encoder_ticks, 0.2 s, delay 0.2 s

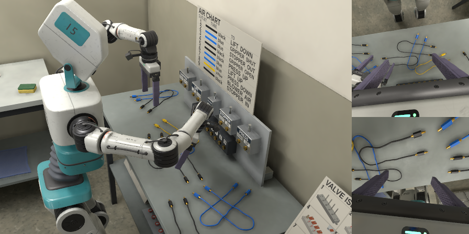R joints 94 48 -91 89 -66 96 71, 435 -213 969, -29 22 -93, -48 -88 -6, 128. L joints 132 6 -95 80 -49 97 -105, 372 -29 1183, 0 0 -100, 0 100 0, 128. Torso joints 361. Base. Camera -124 -1472 2010, 34 78 -52, 92 -39 1
3112,2589,1016,3065,1293,3137,2860,128,3550,2115,972,2960,1493,3152,856,128,361,0,0,2048

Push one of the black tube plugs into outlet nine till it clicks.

3196,2474,879,3037,1231,3131,3169,128,3549,2116,972,2962,1493,3150,857,128,362,0,0,2048
